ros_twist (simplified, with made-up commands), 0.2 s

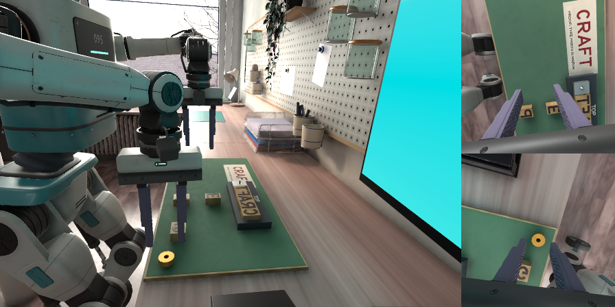R 366 -320 806, 0 0 -100, -98 -18 0, 44. L 404 7 882, 1 0 -100, 100 9 1, 58. Base. Camera 458 -713 1104, 5 94 -32, 100 -4 4

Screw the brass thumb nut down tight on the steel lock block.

right_twist: {linear: {x: 0.000, y: 0.000, z: 0.000}, angular: {x: 0.00, y: 0.00, z: 0.00}}
right_gripper: {position: 0.044}
left_twist: {linear: {x: -0.214, y: 0.056, z: 0.120}, angular: {x: 0.00, y: 0.00, z: 0.00}}
left_gripper: {position: 0.058}
cmd_vel: {linear: {x: 0.000, y: 0.000}, angular: {z: 0.00}}
